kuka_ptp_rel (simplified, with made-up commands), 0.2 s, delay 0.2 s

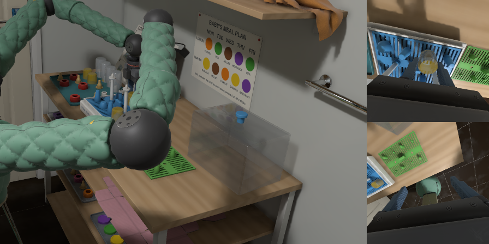R joints 116 44 -86 117 -63 101 -104, 600 -130 313, 0 0 -100, 0 -100 0, 110. L joints -49 122 54 121 108 -80 67, 645 304 126, 0 0 -100, 22 -98 0, 47. Torso joints 476. Camera 257 -1306 798, 32 85 -42, 94 -31 10

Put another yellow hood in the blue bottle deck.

L: PTP_REL {A1 0.91, A2 0.60, A3 -2.35, A4 0.32, A5 -0.18, A6 1.81, A7 -0.02}
L: GRIP(37.3)
